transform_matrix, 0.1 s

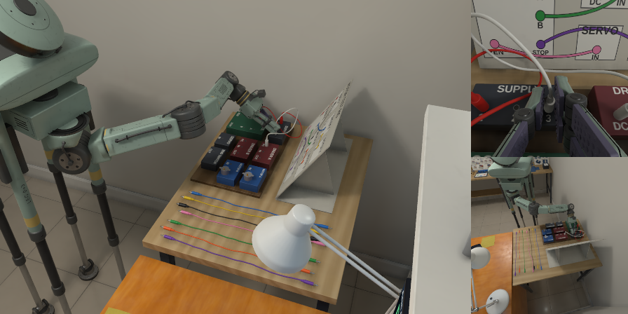R 582 634 78, 78 15 -61, 21 -98 2, 11. Base. Camera 1243 -664 1059, -43 66 -61, 84 54 0
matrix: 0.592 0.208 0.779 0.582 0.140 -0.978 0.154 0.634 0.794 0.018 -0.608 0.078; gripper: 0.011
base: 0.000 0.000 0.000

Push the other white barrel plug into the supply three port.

matrix: 0.597 0.206 0.775 0.583 0.144 -0.978 0.149 0.634 0.789 0.023 -0.614 0.073; gripper: 0.000
